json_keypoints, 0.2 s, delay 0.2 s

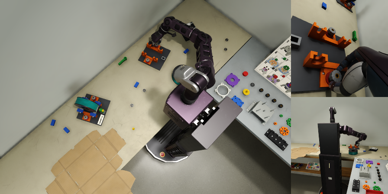R 509 -293 37, 0 0 -100, 26 97 0, 15, tips 13 20 104, 13 57 105, 6 37 55, -8 34 49, -18 34 44. Base. Camera -4 305 1305, 21 -20 -96, -70 -71 -1
{"arm": {"points": [508.2, -293.1, 157.4, 504.0, -310.0, 37.4, 513.0, -276.5, 37.4], "thumb": [12.8, 20.0, 104.1], "index": [12.9, 57.2, 104.9], "middle": [5.7, 37.5, 54.7], "ring": [-7.8, 34.0, 49.0], "little": [-18.4, 34.1, 44.2]}, "base": [0.0, 0.0, 0.000]}

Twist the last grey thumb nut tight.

{"arm": {"points": [508.3, -293.0, 157.4, 505.1, -306.4, 37.5, 512.1, -280.0, 37.4], "thumb": [-2.4, 25.7, 104.2], "index": [27.4, 51.1, 105.0], "middle": [5.7, 37.4, 57.7], "ring": [-7.7, 33.9, 51.8], "little": [-17.2, 34.1, 46.6]}, "base": [0.1, 0.1, 0.000]}
